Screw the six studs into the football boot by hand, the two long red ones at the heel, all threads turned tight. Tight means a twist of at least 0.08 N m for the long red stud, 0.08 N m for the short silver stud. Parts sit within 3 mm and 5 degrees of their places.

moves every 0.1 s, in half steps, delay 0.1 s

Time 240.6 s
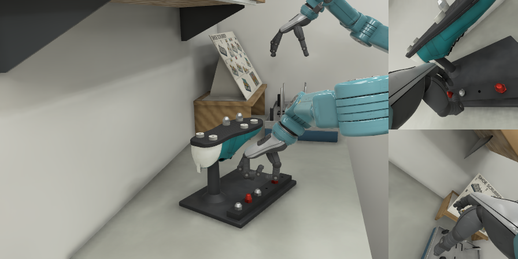C517 R584529581500600500412500547096t515488623i521606624m504606625e661515603 L538602468500600500599500485012t517473606i518435607m506457574e569535392

L494512503500492500500
Lt500501500
hold
hold
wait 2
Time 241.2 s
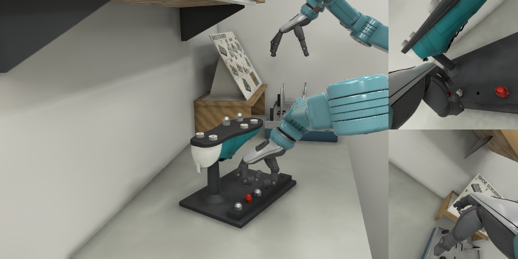C517 R584529581500600500412500547096t515488623i521606624m504606625e661515603 L537604468500600500599500490014t517474606i517433608m506457574e567535395

hold
L500508498
L502518498
L502526498
L500528500
L500524500
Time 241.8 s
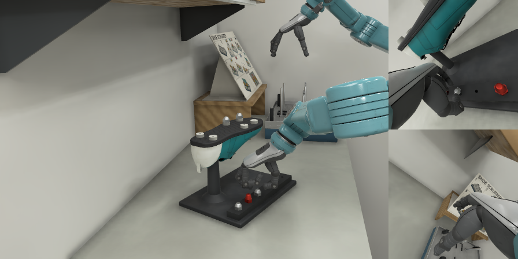C517 R584529581500600500412500547096t515488623i521606624m504606625e661515603 L537608468500600500599500490014t517474606i517433608m506457574e567537395

L500516500
L500508500
hold
hold
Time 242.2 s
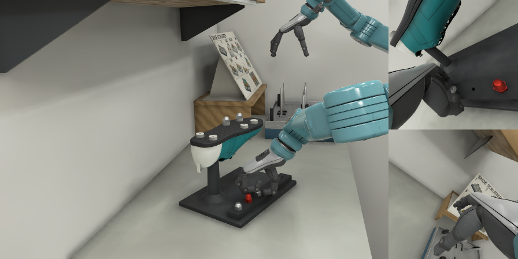C517 R584529581500600500412500547096t515488623i521606624m504606625e661515603 L537611468500600500599500490014t517474606i517433608m506457574e566538396

Lt500497500i500503500
Lt500495500i500505500
hold
Li500505500
Lt500498500i500505500
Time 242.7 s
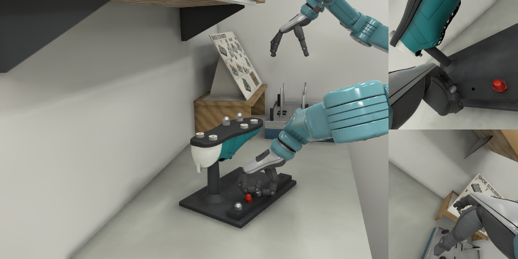C517 R584529581500600500412500547096t515488623i521606624m504606625e661515603 L537611468500600500599500490008t517470606i518437607m507457574e566538396

hold
Lt500501499i500501499
Lt500499498i500502498m500500498
Lt501496498i501504498m500500497
Lm500500497
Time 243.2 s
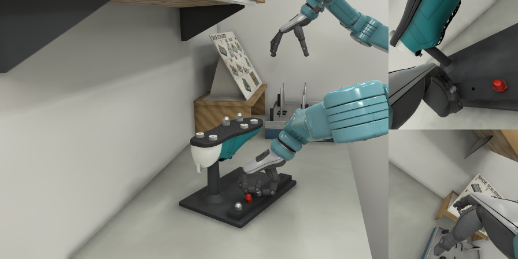C517 R584529581500600500412500547096t515488623i521606624m504606625e661515603 L537611468500600500599500490006t517469606i518439607m507457573e566538396

Lt501495499i501505499m500500497
Li501506498m500500497
Lm500500497
Lt500495498m500500497
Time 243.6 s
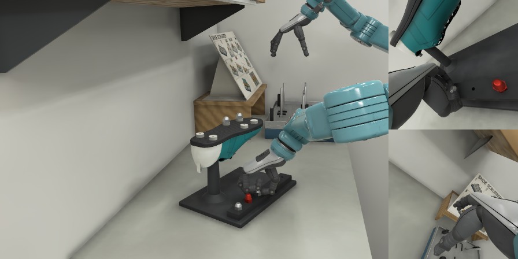C517 R584529581500600500412500547096t515488623i521606624m504606625e661515603 L537611468500600500599500490005t518468606i518440608m507456569e566538396

hold
Lm500500497
L500498500
L500492500m500500497
L500480500500498500500
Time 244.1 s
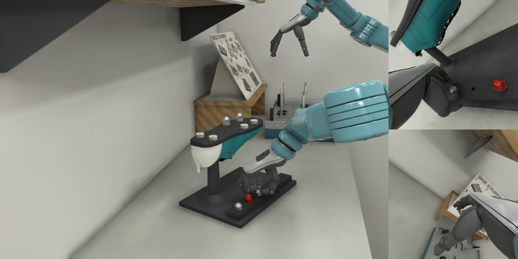C517 R584529581500600500412500547096t515488623i521606624m504606625e661515603 L537611468500600500599500490005t518468606i518439608m507456565e566538396

L500466500500494500500
L506448501500488500500i501507497m500499499
L518432497500480500500e499470506
L526416497500474500500e498460509
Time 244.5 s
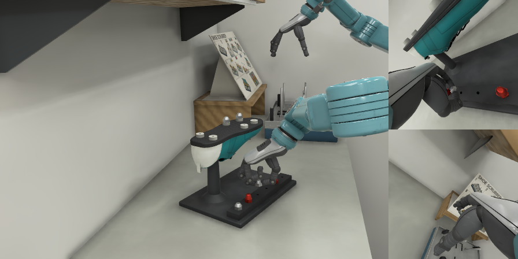C517 R584529581500600500412500547096t515488623i521606624m504606625e661515603 L538603468500600500600500496005t518468606i518439608m507456563e567536395

L529402501498468500500e492454522
L525392505498466500500e490454532
L522388508498462498500e489446537
L517388515500460498500e491438550
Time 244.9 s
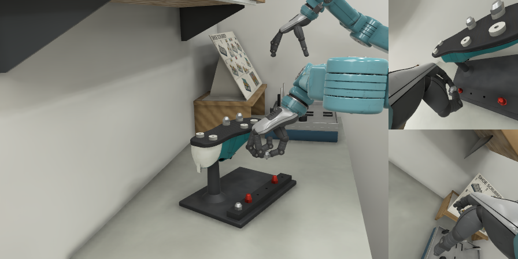C517 R584529581500600500412500547096t515488623i521606624m504606625e661515603 L544582468500600500598500518005t518468606i518440608m507455563e566527398

L507392529500460498500e495420562
L487414549500460500500e499412584
L463448572498462500500e504416607
L448476579498464500500e505436615
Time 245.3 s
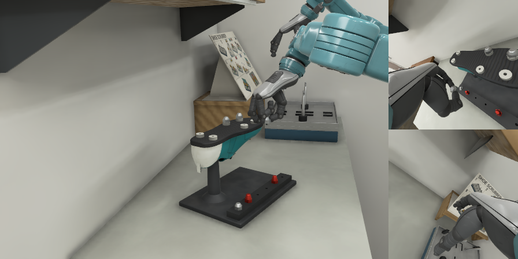C517 R584529581500600500412500547096t515488623i521606624m504606625e661515603 L543562475500600500589500546005t518468606i518440608m507455563e565512411

L446496571500468500500e503466605
L457506553500472502500
L471512530500478502500
L482510514500486502500
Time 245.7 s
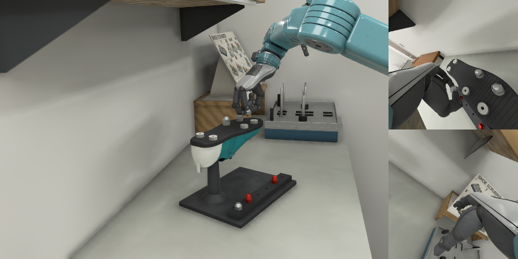C517 R584529581500600500412500547096t515488623i521606624m504606625e661515603 L534561489500600499576500564005t518468606i518440608m507455563e565504432

hold
hold
hold
hold
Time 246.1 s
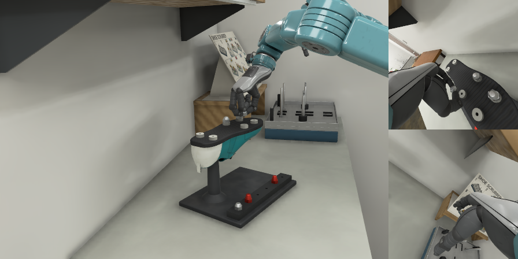C517 R584529581500600500412500547096t515488623i521606624m504606625e661515603 L532562489500600500574500568005t518468606i518440608m507455563e565505436

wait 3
L500506502
L500514502
L500522502
L500524500
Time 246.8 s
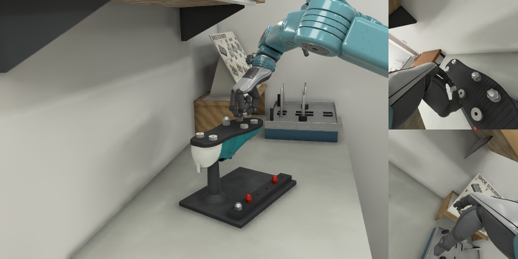C517 R584529581500600500412500547096t515488623i521606624m504606625e661515603 L532564490500600500574500567005t518468606i518440608m507455563e565505436

L500520500
L500514500
L500510500
L500504500t499496498i501507496
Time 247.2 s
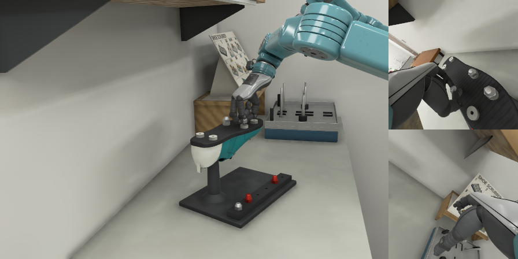C517 R584529581500600500412500547096t515488623i521606624m504606625e661515603 L532568490500600500574500567005t518468606i518440608m507455563e564507436

hold
hold
L500502500
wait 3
L498502500500530498500
L498502500500564498500
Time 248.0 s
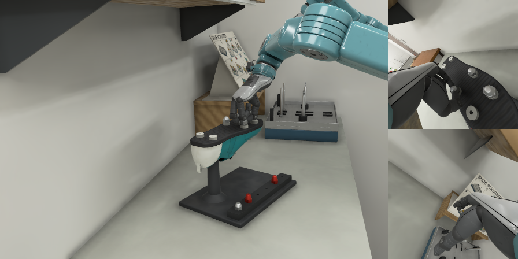C517 R584529581500600500412500547096t515488623i521606624m504606625e661515603 L532568490500600500575501566005t518468606i518439608m507455563e564508436

L496502501502592500500
L496502503502608500500e506508401
L496502503500616500500
L498502502500616500500
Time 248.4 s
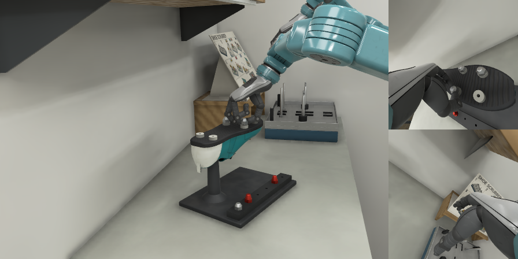C517 R584529581500600500412500547096t515488623i521606624m504606625e661515603 L532568490500600500600500505005t517468606i518439608m507455563e564509421

L498502502500612500500
L499502504500610500500e512534435
L501502504500602500500
L501502504500594500500
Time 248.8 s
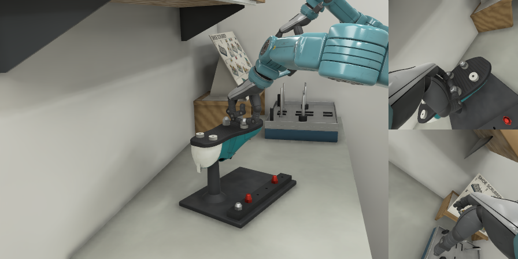C517 R584529581500600500412500547096t515488623i521606624m504606625e661515603 L531568490500600500573500432005t517468606i518439608m507455563e566516404

L501502504500592500500t500497499i501505498
L501502504500590498500t500499500i500501500
L503502504500570500500t500501500i500499500
Re500500500 L502502502500506500500t500502500i500498500e500496502
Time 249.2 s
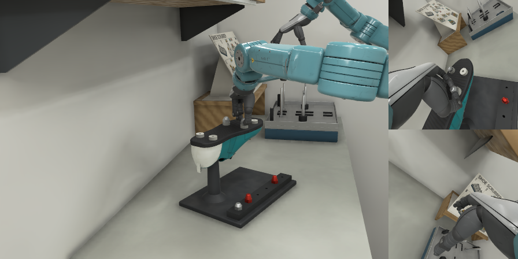C517 R584529581500600500412500547096t515488623i521606624m504606625e662515603 L531568491501600500519500402006t517468607i518439608m507455563e565522402

L500502498498444500500t500503500i500497500e512472488
L500500498498416500500t500503501i500497500
L502500498500410500500t499505500i499495500m500501503
L502498498500406500500t500503500m500501506
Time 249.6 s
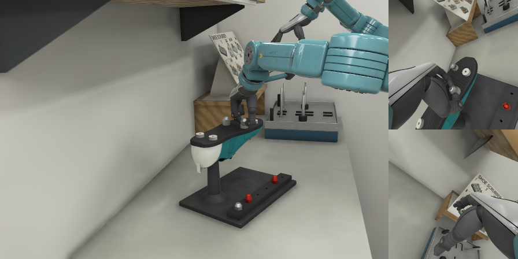C517 R584529581500600500412500547096t515488623i521606624m504606625e661515603 L531569490500600499552499415011t517472607i518436608m507455563e566519401

L502498498500402500500t500502499m500500507e492480534
L500498500500396502500m500500506
L500500502500390502500i500499500m500500505
L502500502500384500500t501495500i501505500m500500504e486468598
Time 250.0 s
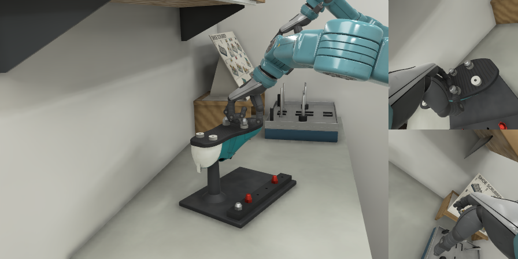C517 R584529581500600500412500547096t515488623i521606624m504606625e661515603 L532569490500600500595500469015t517474606i517433608m507456571e565514407

L504500499500382500500
L502500500500388500500i500505500
L502502502498402500500i500504500e499492592
L502502502498438500500t499501499i500501499
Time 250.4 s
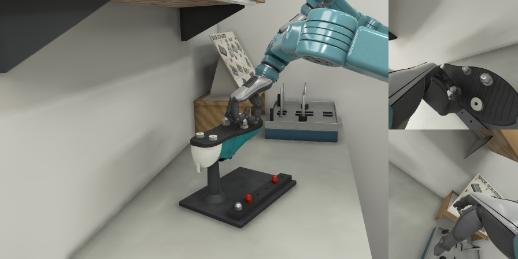C517 R584529581500600500412500547096t515488623i521606624m504606625e661515603 L532569490500600501588500547008t518470606i518437608m507456574e563510427

L502500500500502500500t500500499i501503498m500500498
L500500498500558498500t500498498i501504497m500500497
L498500498500594500500m500500497
L498500500500612500500t500495499i501505498m500500497e507512397
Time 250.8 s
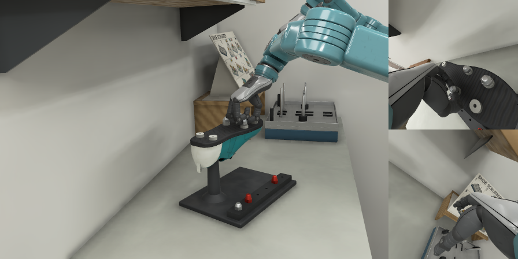C517 R584529581500600500412500547096t515488623i521606624m504606625e661515603 L532569490500600500592500539007t518470605i518439607m507456572e563509430

L498498502502616500500m500500497
L498500502500616500500i501506499m500500497
L498500502500612500500t501496498i501507498m500500497e515532420
L498500502500608500500t501496498m500500497
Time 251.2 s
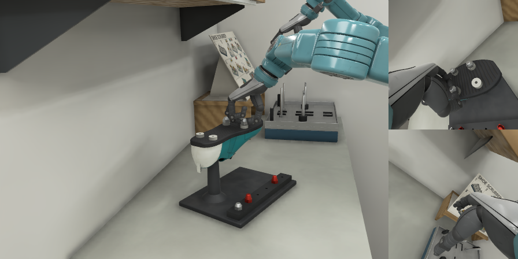C517 R584529581500600500412500547096t515488623i521606624m504606625e661515603 L532569490500600500591500458005t517468606i518439608m507456568e565514409

L498500502500600500500
L498500502502596500500i501506497m500500497
L499500504500594500500t500498499i500503499m500500499
L501500504500594502500t499500500i500500499m500500501
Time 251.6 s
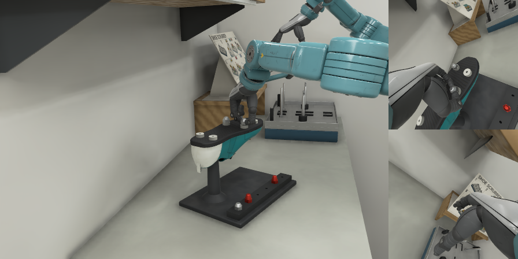C517 R584529581500600500412500547096t515488623i521606624m504606625e661515603 L531569490501600500542500409005t518468606i518439608m507456565e566520401

Lt500501500i500499500m500500502
L500502500500484500500t500502500i500498500e503490493
L500500500498430500500t500503501i500498500
L502500498500410500500t500504501i500496500
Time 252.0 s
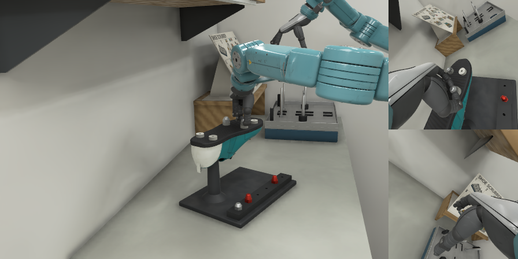C517 R584529581500600500412500547096t515488623i521606624m504606625e661515603 L531569491500600500526500403008t518470607i518438608m507456566e565523402

L502500498500406500500t499505500i499495500m500500504e509464502
L502502498500400500500t499503499m500500506e498472523
L502500500500396500500
L502498500500390502500m500500504
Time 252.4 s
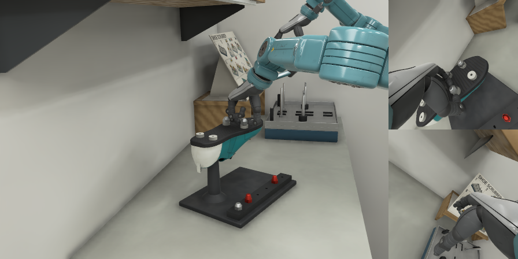C517 R584529581500600500412500547096t515488623i521606624m504606625e661515603 L532569490501600499581499442015t517475607i517433608m507456571e566517403

L502498500500386502500t500499500i500502500m499500503
L502500502500382500500t501495500i501506500
L502500502500382500500
L502500502498394500500i501505500e494490601
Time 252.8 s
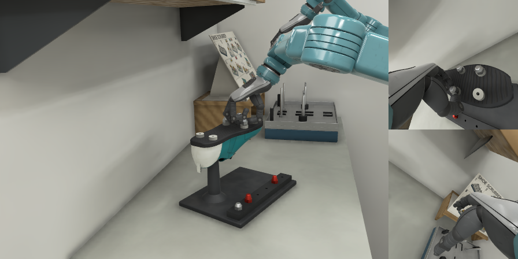C517 R584529581500600500412500547096t515488623i521606624m504606625e661515603 L532569490500600501598500519011t517472606i518436608m506456574e563512419

L504502499498410498500t500500499i500501499e506478586
L502502500500462498500i500502498m500500499
L500500500500526500500t500499499i500504498m501500497e505488481
L500502498500578500500t500496499i501506498
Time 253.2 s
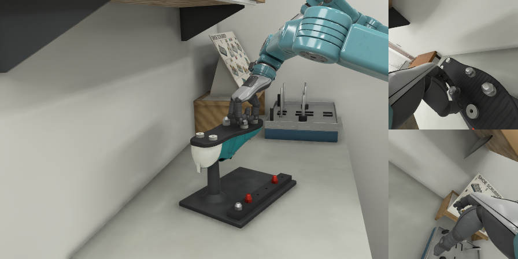C517 R584529581500600500412500547096t515488623i521606624m504606625e661515603 L532569490500600500581500559009t517471606i518438607m506456574e563509435

L498500500500604500500m500500497
L498500500500614500500t500496499i501505498m500500497
L498500500502616500500i501506498m500500497
L498500502502614500500t501496498m500500497
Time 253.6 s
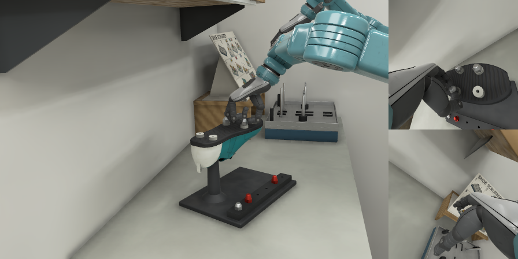C517 R584529581500600500412500547096t515488623i521606624m504606625e661515603 L532569490500600500599500490006t517469606i518439608m506456570e564511417

L498500502500610500500m500500497e514532432
L498500502500604500500m500500497
L498500502500600500500
L499500504502596500500t500498499i501505498m500500498
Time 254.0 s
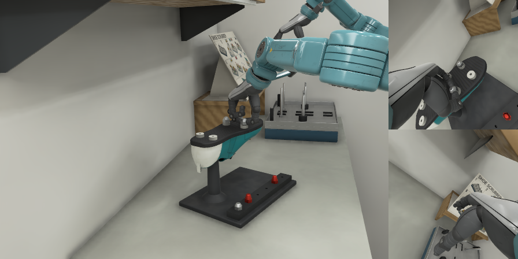C517 R584529581500600500412500547096t515488623i521606624m504606625e661515603 L531569490501600499565499424005t518468606i518439608m506456566e566518402

L499500504502594502500t500499499i500502499m500500501
L501500504500586502500t500501500i500499500e486520523
L500500502500528502500t500502500
L500500500500458500500t500502500i500498500
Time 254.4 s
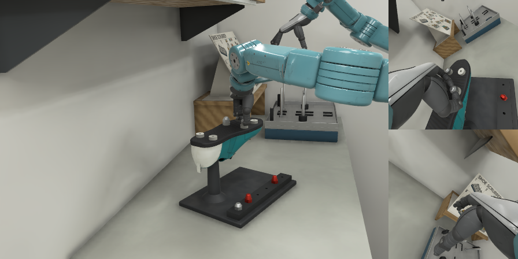C517 R584529581500600500412500547096t515488623i521606624m504606625e661515603 L531569491500600500510500400007t518469607i518438608m506456566e564524403

L502500498498418500500t499502500i499497500
L502500498498408500500t499505501i499494500m500500501
L502500498500404500500t499503500m500500504
L502500500502398500500m500500506
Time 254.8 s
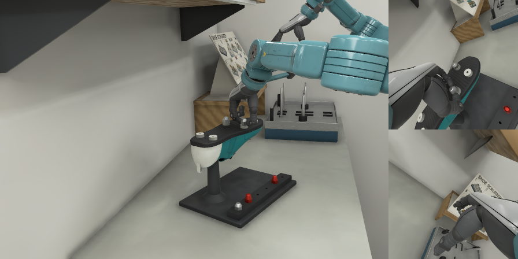C517 R584529581500600500412500547096t515488623i521606624m504606625e661515603 L531569490500600499561499421013t517473607i517434608m506456567e566520401

L500500500500394500500
L500500500500388500500m500500504
L502500500500384500500t501496500i501504500
L502500500500382500500t501495500i501506500
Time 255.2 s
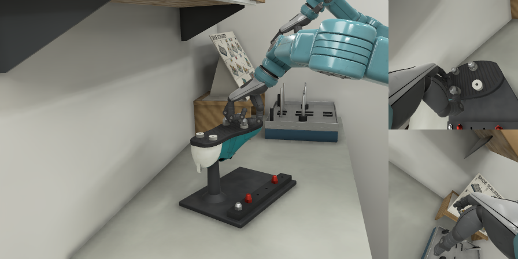C517 R584529581500600500412500547096t515488623i521606624m504606625e661515603 L532569490501600500599499485014t517474607i517432608m506457573e564514411

L504500499498386500500e492484607
L504500501498400500500t500499500i500505500
L502500502498420500500t500500499i500501499e507482578
L502502502500454498500t500498498i500503498m500500497
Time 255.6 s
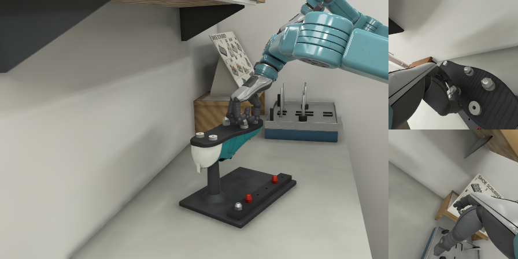C517 R584529581500600500412500547096t515488623i521606624m504606625e661515603 L532569490500600500582500557008t518470607i518438609m506457574e562511431

L502500500500482500500t500497498i501504497
L502500500m500500497
Lt501495499i501506498m500500497
Lm500500497
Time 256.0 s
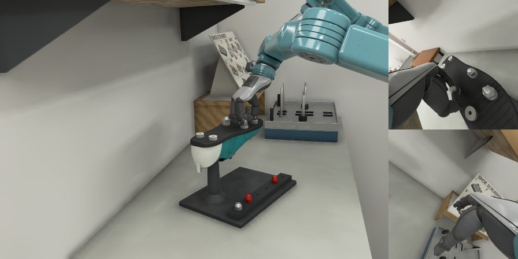C517 R584529581500600500412500547096t515488623i521606624m504606625e661515603 L532569490500600500573500568006t518469606i518439607m507457571e563509436

L500500500500526500500m500500497
L498500498500566500500m500500497e502492445
L498500498500598500500m500500497
L496500499500610500500m500500497
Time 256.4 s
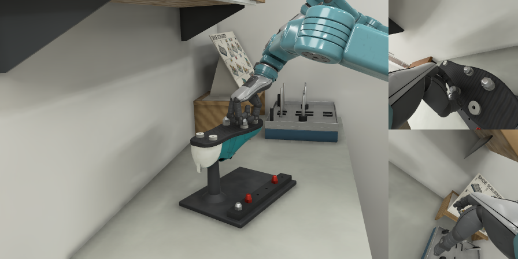C517 R584529581500600500412500547096t515488623i521606624m504606625e661515603 L532569490500600500590500543005t518468606i518439608m507456567e563509431

L496502501500614500500e509522395
L496500501500616500500m500499498
L498500500500614500500
L498500502502608500500e512536435
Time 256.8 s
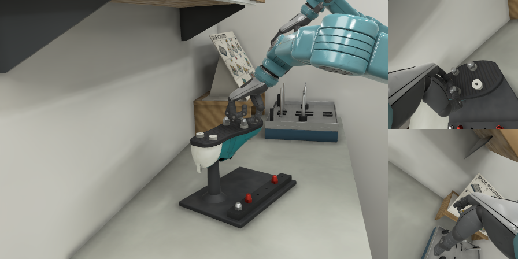C517 R584529581500600500412500547096t515488623i521606624m504606625e661515603 L532569490500600499593500464005t518468606i518439608m507456564e565512411

L498500502502602500500
L498500502500598500500
L498500502500596500500t500496498i501505498m500500499
L499500504500596500500t500498499i500502499e483552517
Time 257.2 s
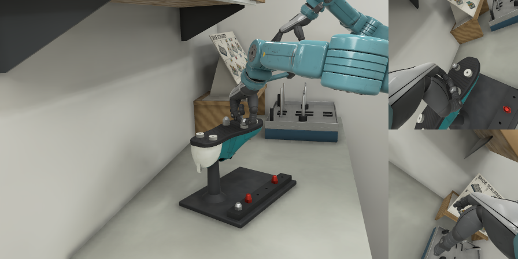C517 R584529581500600500412500547096t515488623i521606624m504606625e661515603 L531569490501600500546499411006t518468606i518439608m507455563e566519401

L499500504500600502500t500501500i500499500m500500501e474560537
L498500502502560500500m500500501
L500502500500482500500t500502500i500498500
L502500498498422500500t499503500i499497500
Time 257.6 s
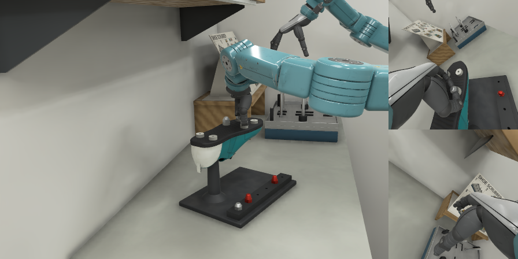C517 R584530581500600500412500547096t515488623i521606624m504606625e661515603 L531569491501600501498501400007t519470607i518438608m507455564e562529406

L504500497498404500500t499505500i499495500
L500500498500402500500i499495500m500501505
L500500500500400500500t499502500m500501507
L502500498500396500500m500501507e494466534
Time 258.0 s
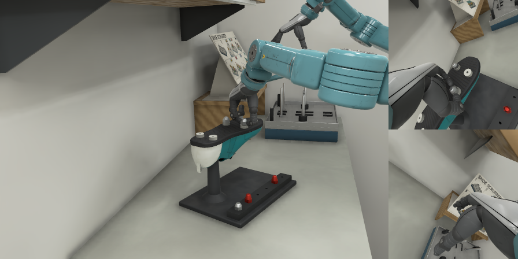C517 R584529581500600500412500547096t515488623i521606624m504606625e661515603 L531569490500600499561499421014t518474607i517433608m507456566e565525401

L502500500500390500500m500500506
L500498500500386502500t500499500i500501500
L502500500500382500500t501495500i501505500
L502500500500382500500e487474604
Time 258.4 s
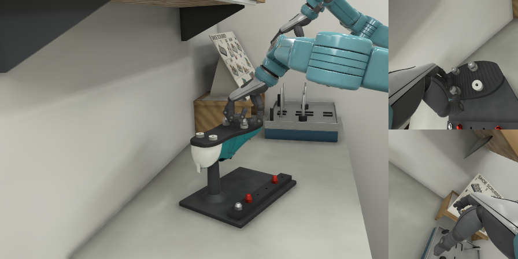C517 R584529581500600500412500547096t515488623i521606624m504606625e661515603 L532569490500600500599500486014t517474607i517433608m507457573e563519411

L504502499500386500500t500496500i500505500
L504500501498392500500t500502499i500501499e505466603
L502500502498440498500t499500499i500502499m500500499e514456563
L500498500498510500500t500497498i501505498m500500497
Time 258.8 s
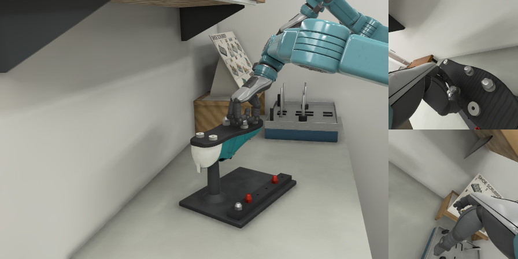C517 R584529581500600500412500547096t515488623i521606624m504606625e661515603 L532569490500600500581500559009t518471606i518437608m507457574e561514431

L497502496500568500500t500495498i501506498
L498502498502602500500m500500497
L498500500502614500500t501495499i501505499m500500497
L498500500500618500500m500500497
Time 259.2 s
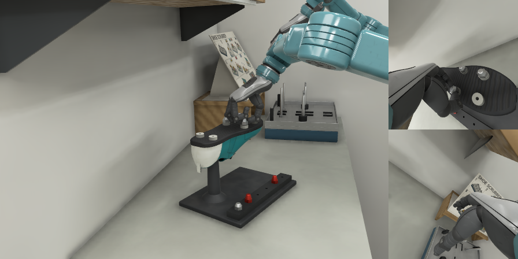C517 R584529581500600500412500547096t515488623i521606624m504606625e661515603 L532569490500600500599500513006t518469605i518440607m507457570e563511423

L498500502500616500500i501505498m500500497
L498502502500610500500m500500497e515530430
L498502502500604500500i501506497m500500497
L498502502502600500500
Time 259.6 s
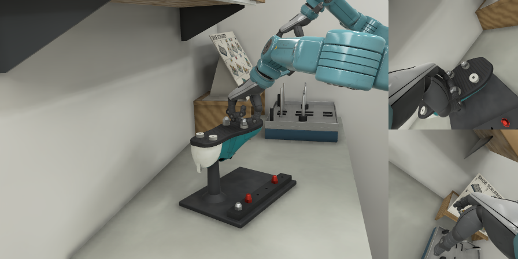C517 R584529581500600500412500547096t515488623i521606624m504606625e661515603 L531569490500600499578499438005t518468606i518439608m507456566e565518405

L498502502502596500500t500497498i501505498m500500498
L498502502500596500500t500499499i500502499m500500501
L499502504500588502500t500501500i500499500
L498500502500528502500t500502500e496502509
